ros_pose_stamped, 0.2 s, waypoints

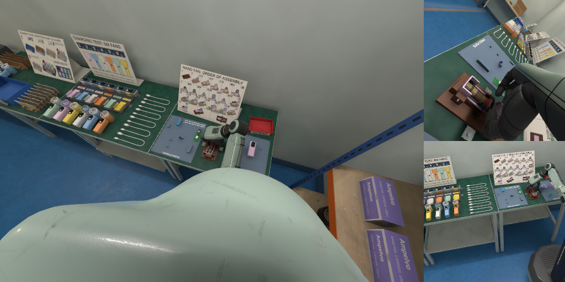R 525 164 846, 17 3 -99, -3 100 2, 19, tips 22 29 129, 23 83 131, 8 53 89, -13 48 79. Base. Head 19 60. Camera 93 21 1649, 47 16 -87, 32 -95 0
pose: {position: {x: 0.5251, y: 0.1640, z: 0.8465}, orientation: {x: -0.016, y: 0.996, z: 0.014, w: 0.085}}
gripper: {position: 0.0195}
thumb: {thumb_x: 0.0223, thumb_y: 0.0295, thumb_z: 0.1292}
index: {index_x: 0.0226, index_y: 0.0834, index_z: 0.1306}
middle: {middle_x: 0.0083, middle_y: 0.0526, middle_z: 0.0895}
ring: {ring_x: -0.0134, ring_y: 0.0483, ring_z: 0.0794}
base: {forward: 0.0000, left: 0.0000, turn_left: 0.000}
head: {pan: 0.327, tilt: 1.047}

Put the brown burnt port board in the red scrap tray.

pose: {position: {x: 0.5252, y: 0.1641, z: 0.8394}, orientation: {x: -0.016, y: 0.996, z: 0.014, w: 0.086}}
gripper: {position: 0.0198}
thumb: {thumb_x: 0.0223, thumb_y: 0.0292, thumb_z: 0.1298}
index: {index_x: 0.0225, index_y: 0.0835, index_z: 0.1306}
middle: {middle_x: 0.0083, middle_y: 0.0525, middle_z: 0.0891}
ring: {ring_x: -0.0134, ring_y: 0.0485, ring_z: 0.0787}
head: {pan: 0.324, tilt: 1.047}
